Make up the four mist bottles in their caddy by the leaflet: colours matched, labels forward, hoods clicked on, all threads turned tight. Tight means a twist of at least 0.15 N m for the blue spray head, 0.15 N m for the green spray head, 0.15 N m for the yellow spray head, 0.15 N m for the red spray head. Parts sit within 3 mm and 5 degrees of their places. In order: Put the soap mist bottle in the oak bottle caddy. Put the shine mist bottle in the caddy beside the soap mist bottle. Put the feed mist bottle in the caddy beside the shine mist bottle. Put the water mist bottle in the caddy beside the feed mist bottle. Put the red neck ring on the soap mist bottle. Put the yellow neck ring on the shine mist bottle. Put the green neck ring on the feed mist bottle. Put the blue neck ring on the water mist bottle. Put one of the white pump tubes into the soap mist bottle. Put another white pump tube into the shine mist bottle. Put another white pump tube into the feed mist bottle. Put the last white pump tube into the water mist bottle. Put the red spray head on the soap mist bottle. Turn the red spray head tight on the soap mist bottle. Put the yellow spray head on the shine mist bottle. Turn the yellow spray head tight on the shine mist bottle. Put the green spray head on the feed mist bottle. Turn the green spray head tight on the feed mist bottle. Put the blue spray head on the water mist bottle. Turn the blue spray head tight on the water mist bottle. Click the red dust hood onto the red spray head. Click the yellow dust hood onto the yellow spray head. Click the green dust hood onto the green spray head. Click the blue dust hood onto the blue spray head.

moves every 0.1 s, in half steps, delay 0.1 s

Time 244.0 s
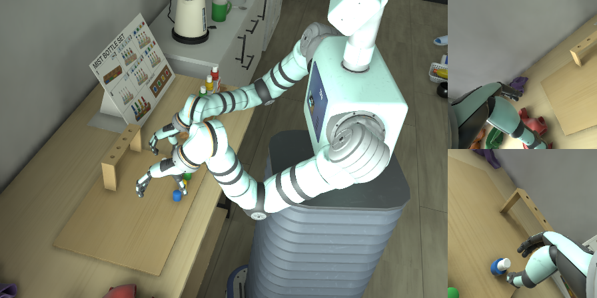C541 R471761542500600501400500502040t513513604i520565606m505566605e552726588 L480704444500600500600500502080t513510603i518411604m503411605e539720456

R501522493e498500499
R501548486499500502500e501502493
R501554488e503504492
R502548497
R503528500
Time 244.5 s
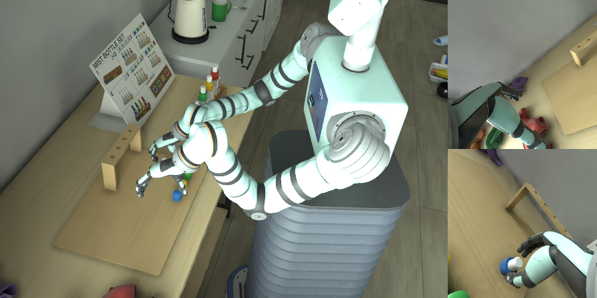C541 R471771540500600500400500502040t513513604i520565606m505566605e553727586 L480704444500600500600500502080t513510603i518411604m503411605e539720456

hold
hold
hold
Rt500505500i500494500m500495500
hold
Ri500494500
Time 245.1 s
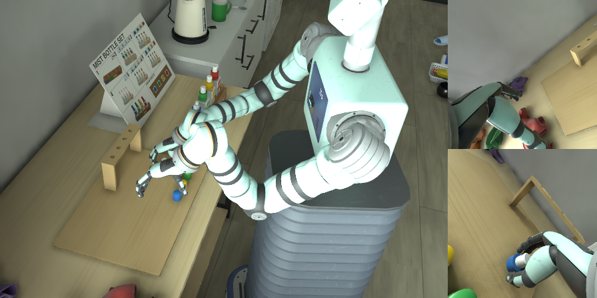C541 R471773540500600500400500502033t513516604i520561606m505562605e553727586 L480704444500600500600500502080t513510603i518411604m503411605e539720456

Rt500504500i500494500m500495500
Rt500504500i500494500m500495500
Rt500504500i500494500
Rt500499500i500499499m500495500
Rt500503500i500496499m500499500
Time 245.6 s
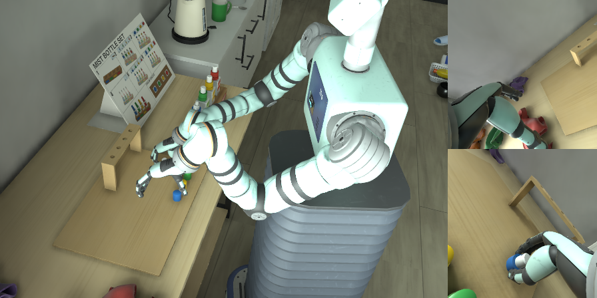C541 R471773540500600500400500502026t513518605i520556606m505557605e553727586 L480704444500600500600500502080t513510603i518411604m503411605e539720456

Rt501510498i499494498m500497499
Rt502517496i499492498m500495498
R503484502500492500500t502519495i498491498
R507462508500476500500i498490497m499493497
R511446521500458500500i498489497
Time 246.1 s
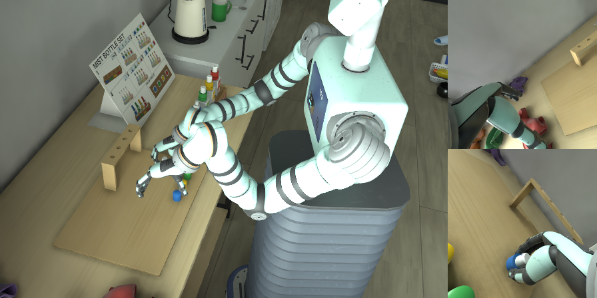C541 R471770541500600500400500494023t512520604i520556606m505556605e552725590 L480704444500600500600500502080t513510603i518411604m503411605e539720456

R517442536500440500500
R524442547500428500500
R527442554500424497500
R528444558500424497500
R530448559498424499500e500416566
